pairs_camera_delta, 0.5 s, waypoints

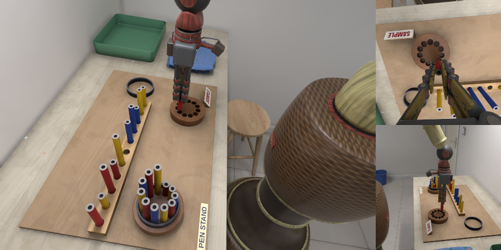R -19 -97 664, -10 65 75, -16 73 -66, 14. Camera 553, 10 -65 -75

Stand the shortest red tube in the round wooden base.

position x=+1 y=+8 z=+5 rotation rx=-0.1 ry=+0.0 rz=+0.0 grip=-4
